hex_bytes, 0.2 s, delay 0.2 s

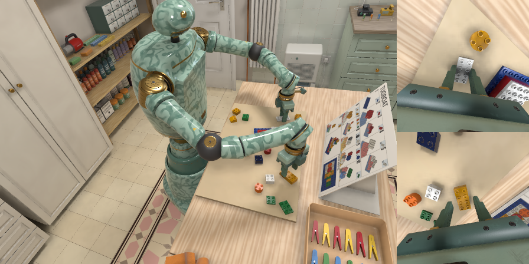R 258 774 567, 1 100 0, 85 -1 53, 47. L 328 809 919, 0 100 0, 3 0 -100, 30. Base. Camera 834, -9 68 73, 99 13 0

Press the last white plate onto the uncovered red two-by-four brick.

80080080080080080091779D85B6E78027FF83AFFF800800800
